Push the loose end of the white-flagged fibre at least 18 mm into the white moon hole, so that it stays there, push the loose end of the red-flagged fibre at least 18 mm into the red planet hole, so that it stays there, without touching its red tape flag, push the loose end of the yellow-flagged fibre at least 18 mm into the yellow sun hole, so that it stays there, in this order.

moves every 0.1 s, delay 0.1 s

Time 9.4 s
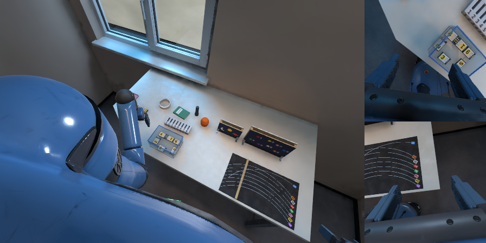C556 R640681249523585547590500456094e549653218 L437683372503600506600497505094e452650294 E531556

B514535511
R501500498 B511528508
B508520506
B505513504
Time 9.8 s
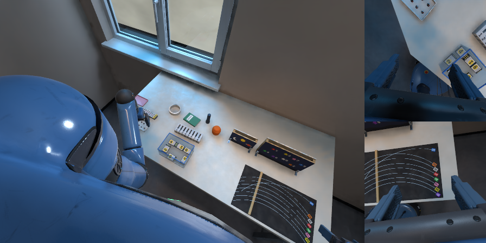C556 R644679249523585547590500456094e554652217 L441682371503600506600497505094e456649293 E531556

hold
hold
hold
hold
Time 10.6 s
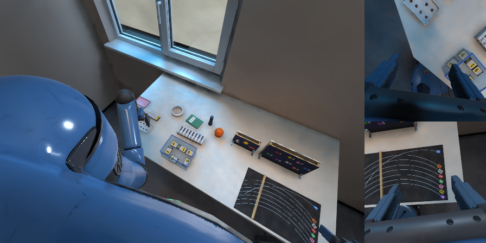C556 R639682249523585547590500456094e548654218 L437684372503600506600497504094e452651295 E531556

E454501
E420502
E392503
E377504
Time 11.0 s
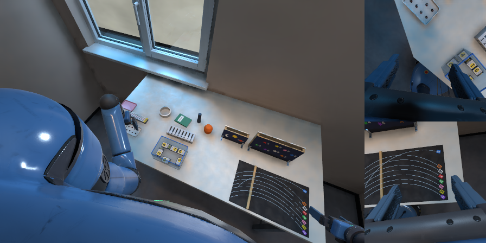C556 R642682259518585550594500466094e555654218 L427684359502600506599497515094e450652283 E522556

E378504
E395503
E427502
hold
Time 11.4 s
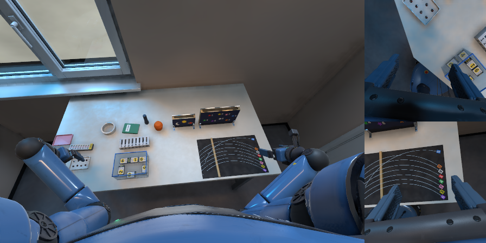C557 R605682325491585552598500518094e551654246 L370684304499600506578497563094e427652251 E492557

hold
hold
hold
hold
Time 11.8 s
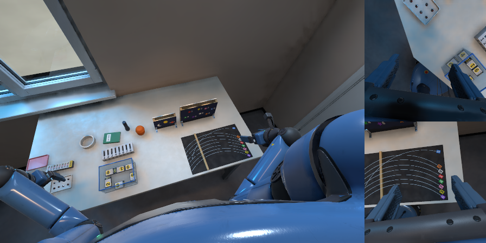C558 R592682345481585549593500536094e554655257 L365685279497600506565497576094e432652238 E484557

hold
hold
R497501500500498500500 L503500503501502501500
R494503501501494500494 L506501508503504501500
R488506501502490501500 L510503514506507502500
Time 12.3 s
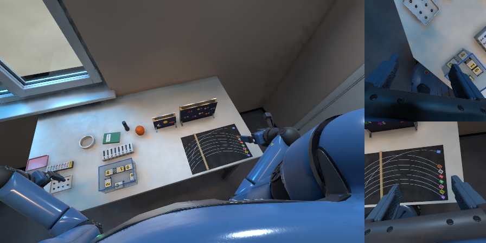C558 R592683345480585549593500538094e554655258 L366685280497600507565497576094e433652238 E484557

R483509501502486501488 L514504519508510503500
R481510501502483501500 L517504523509512504500
R480510502502482501483 L519504526510513504500
R479511502502482501500 L520504527511513504500
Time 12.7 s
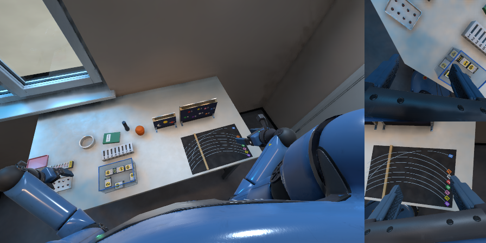C558 R585686346469583546583500556083e554655258 L371686288494598518576493565094e438653235 E484557

R478511501502481501495 L520504527511513504500
R478511501503481501500 L520504527511514504500
R479511501503482502494 L520504526511514504500
R479511501502482502500 L520505526511513504500
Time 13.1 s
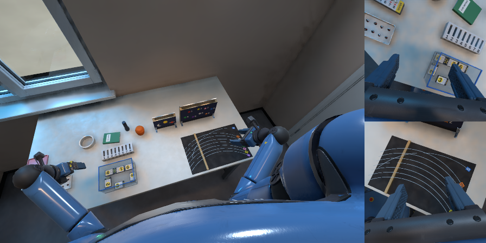C558 R575691347456581538564498577072e555655259 L380688300494594535588489546094e444654232 E484557

R480511501502482501495 L520504527511513504500
R480511500503482501500 L521504527511514504500
R480510500503481501495 L521504526511514504500
R480510500502481501500 L521504526510513504500
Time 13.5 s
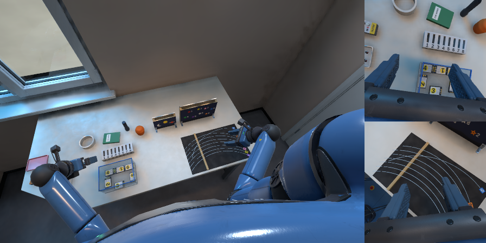C558 R566697347445579527540496592061e557655262 L389690312497586550596489525094e448655229 E484557

R480511500502482501494 L521503526510513504500
R480511501502482501500 L521503525511514504500
R480511500502482501495 L521504525511514504500
R480511500503482501500 L522504526511514504500
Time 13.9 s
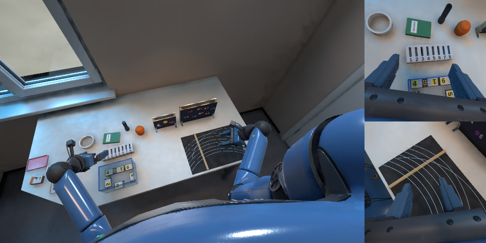C558 R557702347438577513512493599050e559654267 L398692324503577563600493503094e450655228 E484557

R481511500503482501495 L521503525511513504500
R481511500502482501500 L521503525511513504500
R481511500502481501494 L522503525511514504500
R481511500502481501500 L522503525511514504500
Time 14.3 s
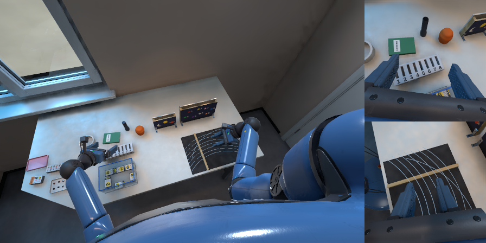C558 R548707347435576498484489598040e559653273 L408694335512567573598501482094e449655229 E484557

R482511500502482501495 L521503525510513504500
R482511500503482501500 L520503522510512504500
R482511500503482501494 L517502519509511503500
R482511500502482501500 L513502514506508502500
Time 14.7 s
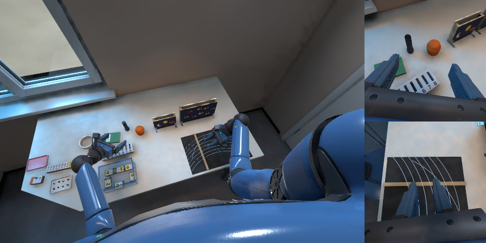C558 R539712347437576482457486589029e559651281 L417695346524556579592512464094e447654233 E484557

R482510501502482501495 L508501509504505502500
R482511500503482501500 L504501504502503501500
R483511500503482501496
R484510500502483501500 L500499499
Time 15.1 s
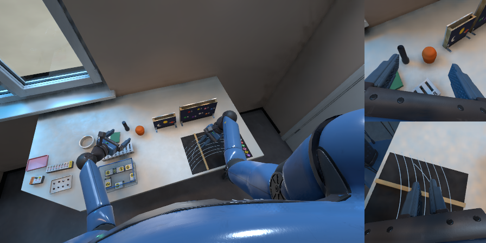C558 R531717347443575467434482573018e557649290 L421696351529551581588517457094e445654236 E484557

R486509501502485501500
R490507501502489501500
R494504500501493501500
R497501500501496500500
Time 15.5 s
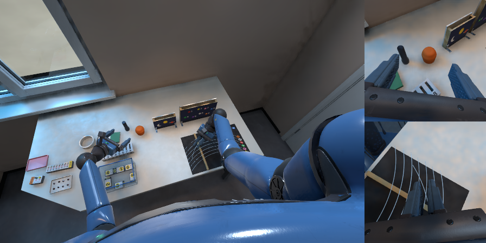C558 R525721347450576457420478555014e554645299 L421696351530551581588517457094e445654236 E484557

R499500500501499500497
R500500500500500500497
R501500499500500500497
R500499500500500500497
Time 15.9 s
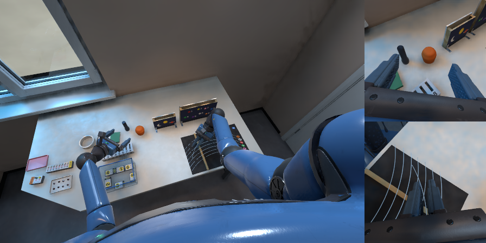C558 R524722347452576456418478552014e553644300 L421696350530551581588517457094e445654236 E484557

R500500500
hold
L500500500
hold
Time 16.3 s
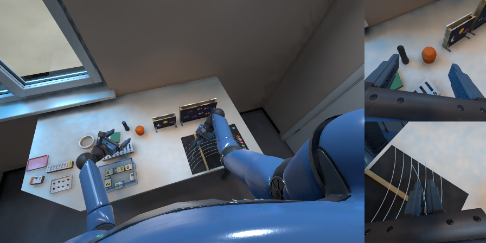C558 R524722347452576456418478552011e554644300 L421696351530551581588517457094e445654236 E484557

hold
R499503497
R497507494
R496512491
R495514490
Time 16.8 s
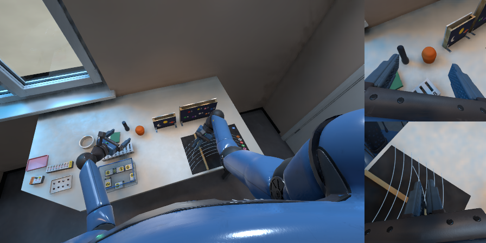C558 R523724345452576456418478552011e553645299 L421696351530551581588517457094e445654236 E484557

R496514492
R498512496
R499508498
R499505499
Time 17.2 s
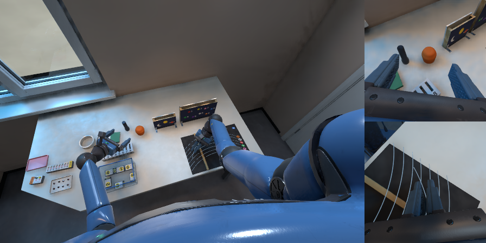C558 R522730343452576456418478552011e553644300 L421696351530551581588517457094e445654236 E484557

hold
R500500500
R500500499500500500489
hold
R500500500
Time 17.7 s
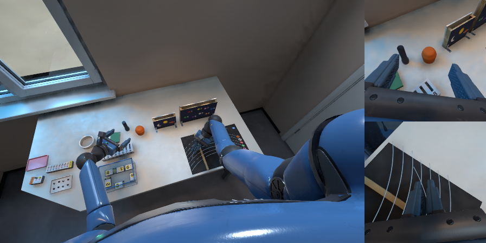C558 R522731342452576456418478552011e553644300 L421696351530551581588517457094e445654236 E484557

hold
hold
hold
hold
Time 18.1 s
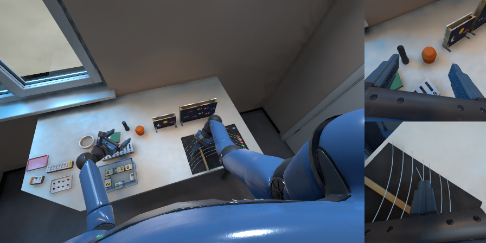C558 R522731342452576456418478552000e553644300 L421696351530551581588517457094e445654236 E484557

hold
hold
hold
hold
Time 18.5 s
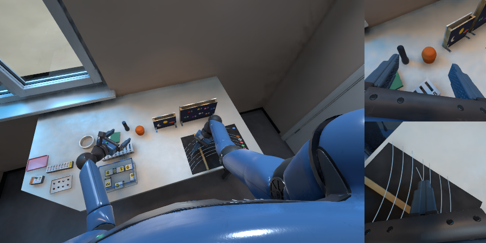C558 R522731342452576456418478552000e553644300 L421696351530551581588517457094e445654236 E484557

R500495501
R501488501
R502480502
R501474504
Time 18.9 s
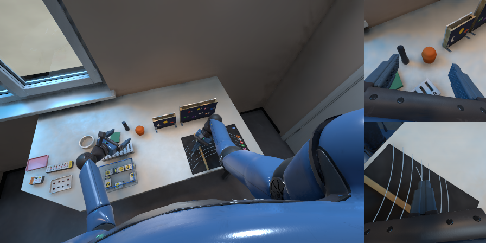C558 R522728343452576456418478552000e553645299 L421696351530551581588517457094e445654236 E484557

R498475509500502500500
R495481513500505500500
R491489520500508500500
R488498525499509500500
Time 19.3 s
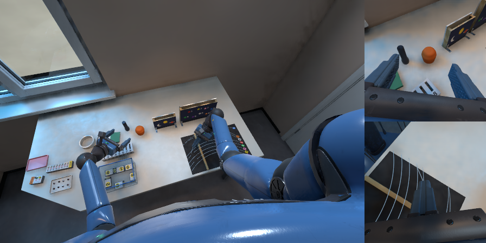C558 R521718347450576458420478555000e553646296 L421696351530551581588517457094e445654236 E484557

R488506522499508500500
R490512515500507500500
R494519506
R496523500
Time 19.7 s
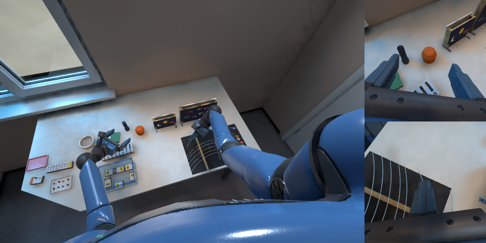C558 R516721355446576464427479565000e552642304 L421696351530551581588517457094e445654236 E484557

R498521499501501500500
R499517499
R500512499
R500507500
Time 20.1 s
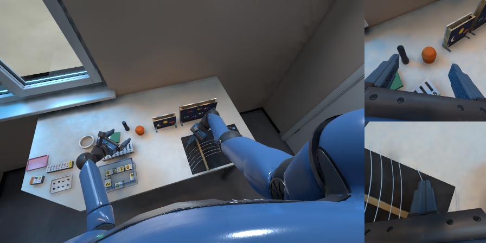C558 R515730355445576465428478566000e551636313 L421696351530551581588517457094e445654236 E484557

hold
hold
hold
R501500499500500500512
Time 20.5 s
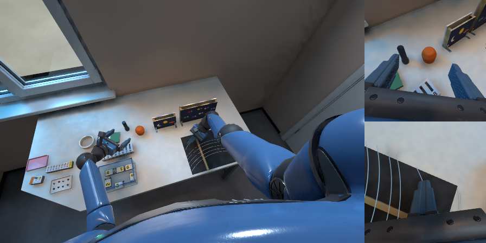C558 R515731355445576465428478566000e551633316 L421696350530551581588517457094e445654236 E484557

hold
R500500500
hold
hold
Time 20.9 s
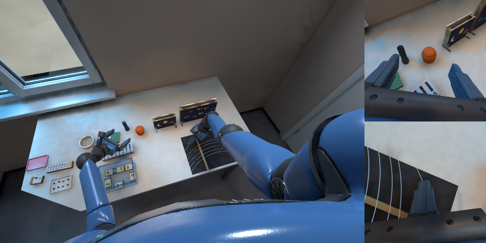C558 R515732355445576465428478566004e551633317 L421696351530551581588517457094e445654236 E484557

R500499500
R501497499
R502493497
R504487494
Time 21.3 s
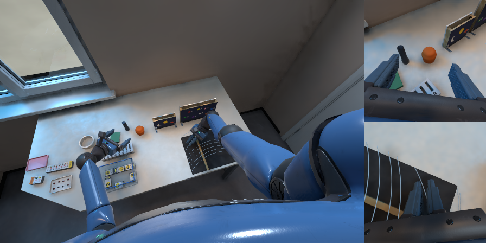C558 R515731355445576465428478566012e551634315 L421696351530551581588517457094e445654236 E484557

R507481491499501499500
R509481491498501498500
R508486494498501498500
R505492497498501499500
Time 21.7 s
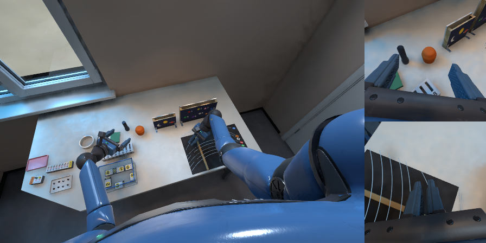C558 R518724352446577465428480567012e552644301 L421696351530551581588517457094e445654236 E484557

R502497499
hold
hold
hold
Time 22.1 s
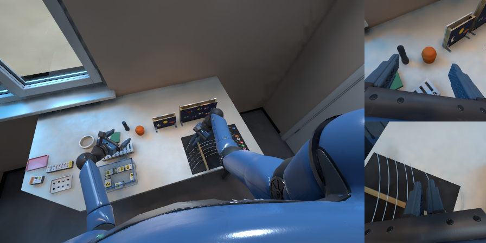C558 R520722351447576464429482568012e553645299 L421696351530551581588517457094e445654236 E484557

R500499500
Re500506497 L500499500e500505500
R500499500e500513494 L500499500e501510499
Re500518492 Le501514498
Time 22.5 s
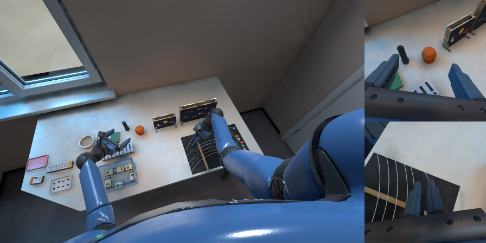C558 R519722352447577464429482568012e553645299 L421696351530551581588517457094e445655236 E484557

Re500520493 Le501516499
Re500520494 Le500517499
Re500518495 Le500516500
R500500500e500515496 L500500500e500513500
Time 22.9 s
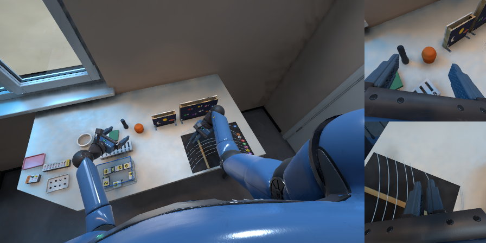C557 R512714355446577465430482569012e545646299 L414688355531551580588517455094e437654239 E484557

Re500510498 Le500509500
L500500500
hold
hold
